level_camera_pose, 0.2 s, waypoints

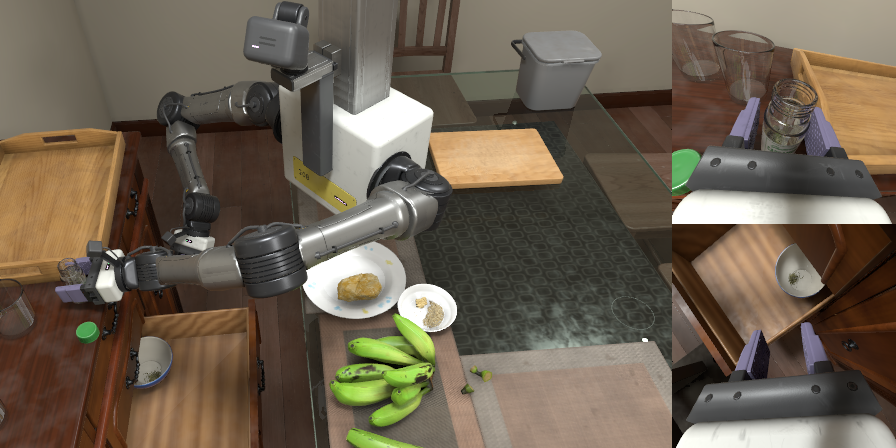R -376 1137 957, -24 77 -60, -94 -3 34, 42. L -512 872 709, -99 12 -6, -6 0 100, 55. Base. Camera 1391, 1 71 71, 100 -1 0
R406784489476577440406497534042 L372718427401512494494500600055 B500500500

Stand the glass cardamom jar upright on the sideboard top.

L373718427401512494494500600055
